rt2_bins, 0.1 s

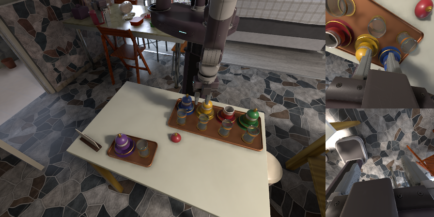R 277 -474 1099, 0 0 -100, 0 -100 0, 94. L 284 313 943, -1 0 -100, 69 -73 0, 36. Base. Camera 732 551 1433, -44 -50 -74, -72 69 -4

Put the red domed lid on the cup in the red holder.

0 128 128 128 128 128 128 0 146 127 124 128 128 121 158 128 128 128
